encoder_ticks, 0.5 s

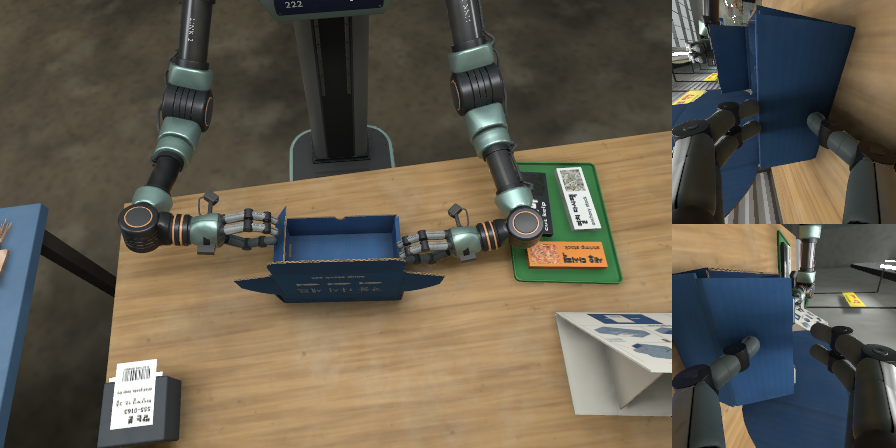R joints 35 16 67 91 -99 -80, 583 -143 152, 0 97 -24, 0 24 97, 49, tips 0 -33 146, 12 33 147, -12 33 147. L joints 37 12 47 84 -93 -96, 607 126 59, 6 -96 -26, -2 26 -96, 45, tips 0 31 145, 12 -31 147, -12 -31 147. Torso joints 661. Base. Camera 952 6 922, -44 -3 -90, 5 100 -5
2441,2232,2805,3082,922,1140,49,0,-33,146,12,33,147,-12,33,147,2470,2183,2584,3003,993,953,45,0,31,145,12,-31,147,-12,-31,147,661,0,0,2048

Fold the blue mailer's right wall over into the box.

2401,2248,2844,3094,948,1144,35,0,-27,146,12,24,147,-12,24,147,2472,2182,2574,2993,994,949,30,0,31,145,12,-16,143,-12,-17,144,661,0,0,2048
